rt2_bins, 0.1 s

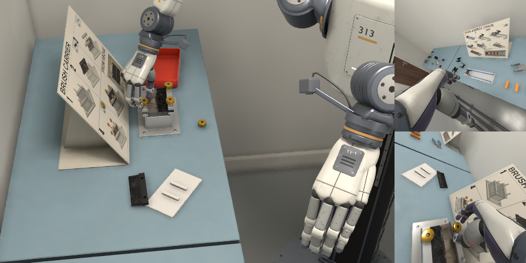R 212 -605 959, 0 1 -100, 100 -4 0, 31, tips 15 24 124, 24 70 126, 6 69 125, -10 41 66, -22 39 59. L 629 68 1285, 0 0 -100, -100 0 0, 96, tips 15 12 123, 21 -106 124, 4 -106 125, -13 -107 122, -28 -104 102. Camera 1237 217 1998, -63 -40 -66, -52 85 -1

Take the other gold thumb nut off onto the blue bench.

0 128 127 128 128 128 87 172 128 128 128 128 128 128 128 128 128 128 128 128 128 128 128 128 128 128 128 128 128 0 128 128 128 128 128 128 128 128 128 128 128 128 128 128 128
